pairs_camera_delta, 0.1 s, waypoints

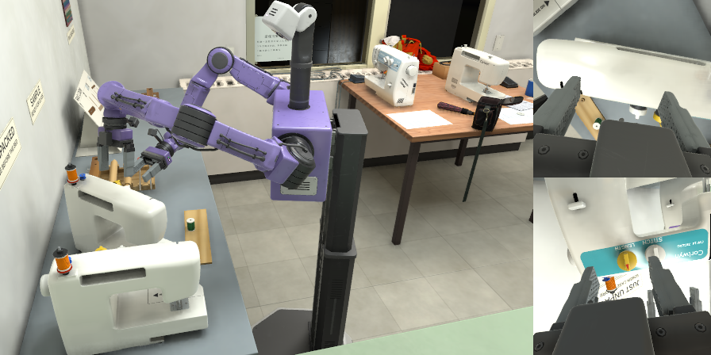R -441 -10 1538, -50 63 -60, 86 25 -44, 60. L -443 -24 1313, -7 97 24, -86 -18 48, 94. Base. Camera 973, 2 -87 -49

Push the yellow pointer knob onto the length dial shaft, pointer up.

done
